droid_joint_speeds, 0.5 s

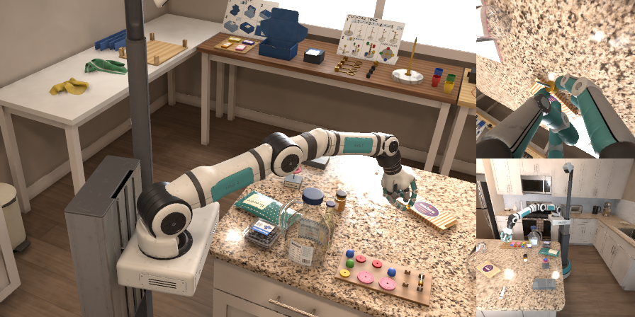R joints -39 71 34 -17 53 -73, 757 487 187, 45 6 -89, -45 88 -17, 40, tips 0 28 99, 14 -7 149, 18 25 147, -15 20 147, -14 -6 150. Torso joints 845. Base. Camera 398 -996 1204, -13 84 -52, 98 18 4

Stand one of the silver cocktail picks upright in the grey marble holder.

[-0.01, -0.02, 0.03, -0.01, -0.01, 0.01, 0.75, 0.000, 0.000, 0.000, 0.000, 0.000, 0.000, 0.000, 0.000, 0.000, 0.000, 0.000, 0.000, 0.000, 0.000, 0.000, 0.000, -0.086, 0.043, 0.003]
